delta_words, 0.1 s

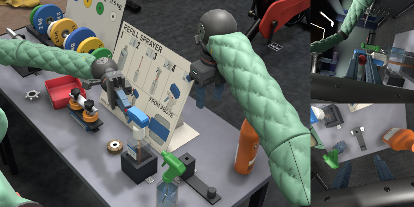R 147 697 861, 0 100 0, 82 0 58, 50. L -75 805 947, 39 -1 -92, 1 100 0, 17. Camera 1028, 1 64 77, 100 -1 0

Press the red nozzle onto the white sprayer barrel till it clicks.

R right 0 tipaway 0 L right 0 tipaway 0 open 20
